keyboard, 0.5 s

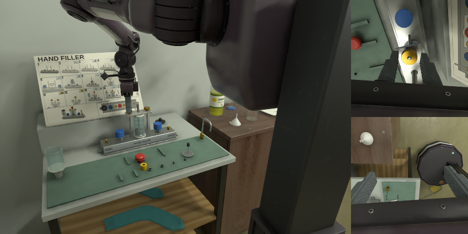R 427 169 1003, 0 100 -1, 54 -1 -84, 110. L -197 354 939, 0 100 0, -14 0 99, 34. Camera 531, 0 39 92, 100 -1 0

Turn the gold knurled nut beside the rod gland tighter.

L> d12 r35 w6 q33
